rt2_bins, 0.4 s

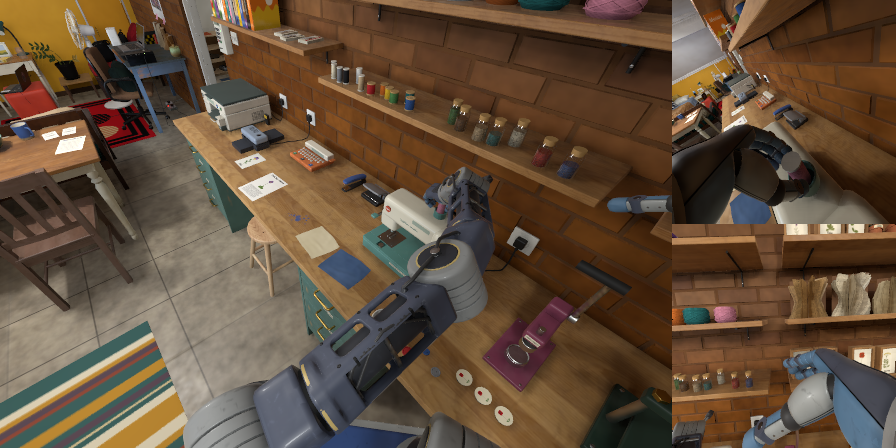R 443 -314 716, 85 14 -51, 31 -91 27, 81, tips 13 -10 103, 18 89 104, 3 90 105, -11 90 102. L 884 -230 324, 26 -31 -92, -77 -64 0, 33, tips 12 -16 105, 18 -63 105, 3 -62 106, -10 -61 102. Camera 149 4 907, 72 9 -69, 12 -99 0

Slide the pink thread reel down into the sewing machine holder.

0 128 128 128 128 128 128 0 128 128 128 128 128 128 128 128 128 128 128 128 128 128 133 128 128 128 111 129 134 128 128 121 128 128 122 128 128 122 128
